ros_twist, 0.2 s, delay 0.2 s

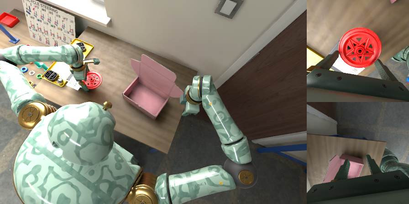R 497 -213 1008, -1 -1 -100, -88 -47 2, 50. L 383 319 898, -1 1 -100, -78 -63 0, 109. Base. Camera 191 -155 1641, 36 12 -93, 53 -84 10

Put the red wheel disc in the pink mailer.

right_twist: {linear: {x: 0.000, y: 0.000, z: 0.000}, angular: {x: 0.00, y: 0.00, z: 0.00}}
right_gripper: {position: 0.050}
left_twist: {linear: {x: 0.069, y: -0.215, z: 0.000}, angular: {x: -0.03, y: 0.01, z: 0.45}}
left_gripper: {position: 0.106}
cmd_vel: {linear: {x: 0.000, y: 0.000}, angular: {z: 0.00}}
